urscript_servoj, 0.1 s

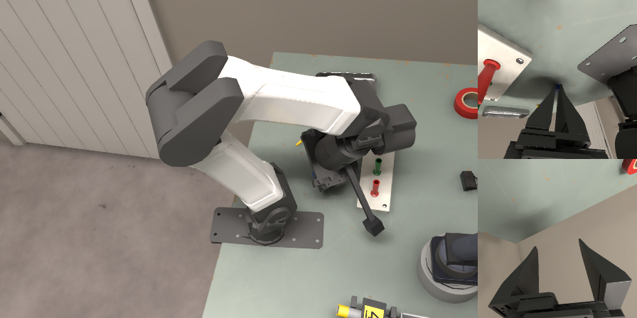R joints -7 -37 138 38 82 13, 303 -295 119, 67 6 -74, 19 95 24, 75. L joints 66 -21 146 64 115 93, 139 203 15, 32 31 -89, -44 88 15, 7. Camera -311 181 812, 52 19 -83, 13 -98 -15
servoj([-0.1172, -0.6399, 2.4047, 0.6564, 1.4317, 0.2187]) # right
rq_move(0) # right
servoj([1.1494, -0.3644, 2.5546, 1.1211, 2.0085, 1.6198]) # left
rq_move(230) # left

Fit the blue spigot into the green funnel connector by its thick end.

servoj([1.1514, -0.3904, 2.5004, 1.2052, 2.0072, 1.6199]) # left
rq_move(247) # left
